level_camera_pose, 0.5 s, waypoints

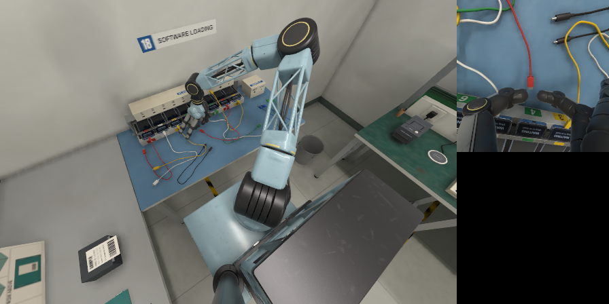R -172 769 679, -5 100 -5, -69 -7 -72, 15, tips 0 -20 158, 30 124 157, 0 18 160, -30 125 157. Base. Camera 1632, 0 85 53, 100 0 0
R457692420495600495431493428015t500500500i500500500m500500500r500500500 B500500500

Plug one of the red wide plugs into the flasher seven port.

R461705416494600495434492425015t500500501
